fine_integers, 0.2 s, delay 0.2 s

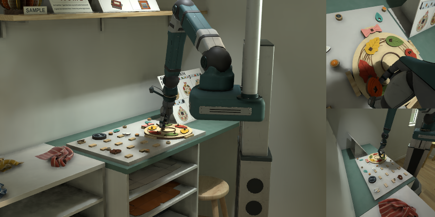R 313 -365 75, 21 45 -87, -12 -87 -48, 21, tips 15 22 124, 15 71 125, 6 44 68. Base. Camera 65 1711 676, 11 -97 -24, -99 -12 0
31268,-36493,7546,-26287,2281,-2346,2059,1460,2215,12423,1488,7131,12516,595,4416,6827,0,0,0

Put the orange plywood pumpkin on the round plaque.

27334,-37907,7791,-28816,-6184,221,524,1501,2667,12363,1532,6678,12450,593,4420,6823,-1,-1,0
